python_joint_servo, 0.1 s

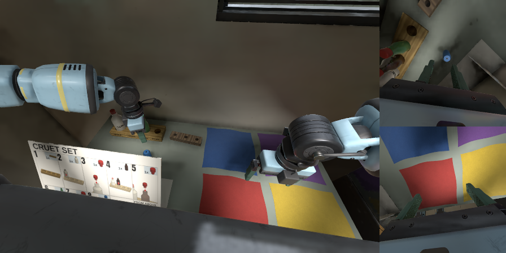R joints 126 49 -122 134 -91 69 -98, 330 -205 982, 0 0 -100, 0 -100 0, 110. L joints 119 46 -118 106 95 -70 -11, 457 248 962, 0 -1 -100, -92 -39 1, 42. Torso joints 487. Base. Head 8 48. Camera 131 11 1408, 66 9 -74, 14 -99 0
right.servo_j([2.195, 0.847, -2.126, 2.339, -1.588, 1.208, -1.713])
right.gripper.move(0.110)
left.servo_j([2.069, 0.811, -2.067, 1.855, 1.654, -1.217, -0.184])
left.gripper.move(0.042)
torso.move(0.487)
base.move(0.000, 0.000, 0.000)
head.move(0.139, 0.836)

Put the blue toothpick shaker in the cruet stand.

right.servo_j([2.194, 0.847, -2.126, 2.338, -1.588, 1.207, -1.714])
left.servo_j([2.045, 0.836, -2.084, 1.905, 1.606, -1.191, -0.279])
left.gripper.move(0.052)
